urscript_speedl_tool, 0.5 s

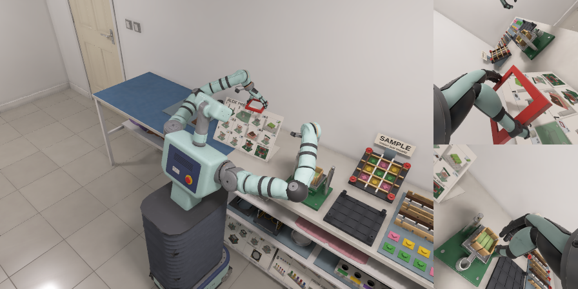R 487 927 1175, 0 100 -1, 63 1 77, 17, tips 13 24 105, 20 54 105, 5 54 105. L 270 928 1614, 11 99 11, -88 4 47, 81, tips 12 20 98, 18 -99 99, 4 -98 102. Base. Camera 1240, 2 61 79, 100 -3 0

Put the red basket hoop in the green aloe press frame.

speedl(in_tool([-0.002, 0.000, 0.000, 0.00, 0.00, 0.00]), a=5) # right
rq_move(199) # right
set_thumb([0.000, 0.000, 0.000]) # right
set_index([0.000, 0.000, 0.000]) # right
set_middle([0.000, 0.000, 0.000]) # right
speedl(in_tool([0.001, -0.002, 0.000, 0.00, 0.00, 0.00]), a=5) # left
rq_move(0) # left
set_thumb([0.000, 0.000, 0.000]) # left
set_index([0.000, 0.000, 0.000]) # left
set_middle([0.000, 0.000, 0.000]) # left
set_base([0.057, -0.275, -0.105])
